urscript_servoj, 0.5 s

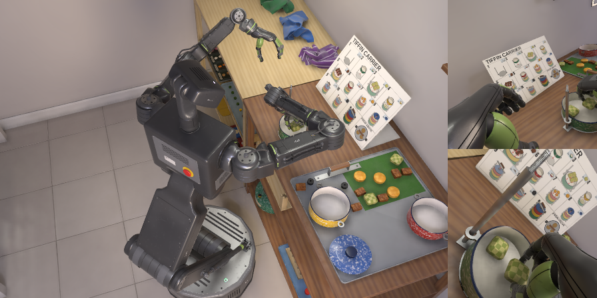R joints 94 37 -101 115 58 -103 110, 465 -185 900, -9 -12 -99, 81 -58 0, 20, tips 14 22 124, 16 70 126, 7 45 64, -10 42 57, -22 41 52. L joints 80 16 -41 53 92 -82 -16, 607 40 1067, -23 -39 -89, -60 78 -19, 60, tips 15 -9 125, 21 -85 125, 4 -84 125, -12 -85 122, -27 -87 109. Torso joints 370. Base. Camera -630 -669 2286, 47 38 -80, 59 -81 -4
servoj([1.6382, 0.6376, -1.7557, 2.0046, 1.0171, -1.7962, 1.9121]) # right
rq_move(202) # right
set_thumb([0.014, 0.022, 0.124]) # right
set_index([0.016, 0.070, 0.126]) # right
set_middle([0.007, 0.045, 0.064]) # right
set_ring([-0.010, 0.042, 0.057]) # right
set_little([-0.022, 0.041, 0.052]) # right
servoj([1.4036, 0.2762, -0.7227, 0.9180, 1.6110, -1.4392, -0.2725]) # left
rq_move(95) # left
set_thumb([0.015, -0.009, 0.125]) # left
set_index([0.021, -0.085, 0.125]) # left
set_middle([0.004, -0.084, 0.125]) # left
set_ring([-0.012, -0.085, 0.122]) # left
set_little([-0.027, -0.087, 0.109]) # left
set_torso([0.370])
set_base([0.000, 0.000, 0.0000])

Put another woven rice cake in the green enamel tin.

servoj([1.5826, 0.6315, -1.8282, 2.0166, 0.9449, -1.7546, 1.9757]) # right
rq_move(241) # right
set_thumb([0.016, 0.028, 0.123]) # right
set_index([0.016, 0.063, 0.124]) # right
set_ring([-0.010, 0.043, 0.057]) # right
set_little([-0.021, 0.041, 0.052]) # right
servoj([1.4074, 0.2753, -0.7224, 0.9160, 1.6115, -1.4414, -0.2711]) # left
set_thumb([0.015, -0.009, 0.124]) # left
set_middle([0.004, -0.085, 0.125]) # left
set_ring([-0.012, -0.086, 0.122]) # left
set_little([-0.027, -0.086, 0.109]) # left
set_torso([0.368])
